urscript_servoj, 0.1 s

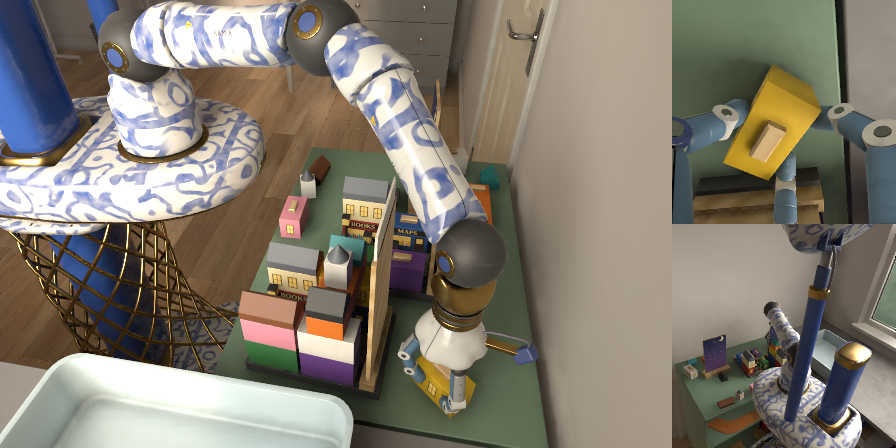R joints 17 75 -40 61 47 58 81, 547 -350 43, 0 0 -100, -75 -66 0, 48, tips 0 -38 147, 25 15 146, -24 16 147. Torso joints 584. Base. Camera 434 -728 649, -7 76 -65, 100 8 -1
servoj([0.2997, 1.3123, -0.6900, 1.0618, 0.8120, 1.0171, 1.4126])
rq_move(169)
set_thumb([0.000, -0.038, 0.147])
set_index([0.025, 0.015, 0.146])
set_middle([-0.024, 0.016, 0.147])
set_torso([0.584])
set_base([0.000, 0.000, 0.0000])

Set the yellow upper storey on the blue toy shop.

rq_move(196)
set_thumb([0.000, -0.027, 0.144])
set_index([0.023, 0.008, 0.144])
set_middle([-0.023, 0.009, 0.144])
